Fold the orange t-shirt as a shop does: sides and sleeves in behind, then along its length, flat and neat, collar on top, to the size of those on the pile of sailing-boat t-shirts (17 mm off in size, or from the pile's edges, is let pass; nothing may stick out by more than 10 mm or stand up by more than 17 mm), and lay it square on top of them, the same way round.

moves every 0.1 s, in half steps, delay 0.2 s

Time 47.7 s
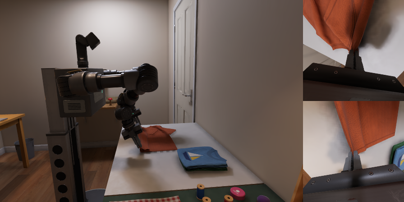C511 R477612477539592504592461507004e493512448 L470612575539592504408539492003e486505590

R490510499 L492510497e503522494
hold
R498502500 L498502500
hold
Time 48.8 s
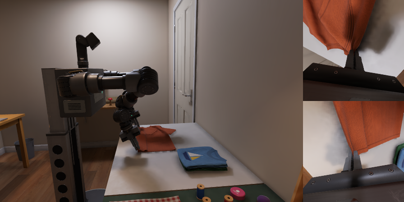C511 R475614477539592504592461508004e493514450 L468615575539592504408539492003e487509588

R500498500500500500538 L500500500500500500528
hold
hold
hold
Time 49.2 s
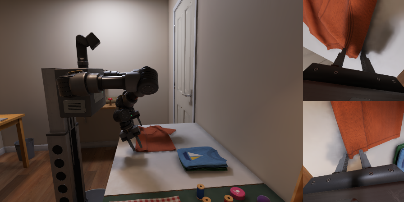C511 R475613477538592503592462508048e493514450 L468615575539592504408539492050e487509589

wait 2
R498498500 L498498500500500502500
R498496500499500504500 L498494500499500506500
R498492500499500508500 L498490502499500508500
R498490500499500510500 L498486502498500512500e490488567
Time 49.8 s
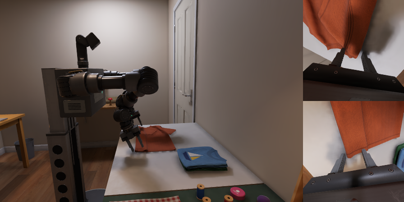C511 R475613477538593503592462508050e493513449 L468614575538593504408538492050e487508591

R498486500498500512500 L496482499498500516500e484484579
R498482500498500514500 L498478500498500518500e480482582
R498478500498500516500 L498472498498500518500e476478578
R498474500500500518500 L502464498498500518500e473476571
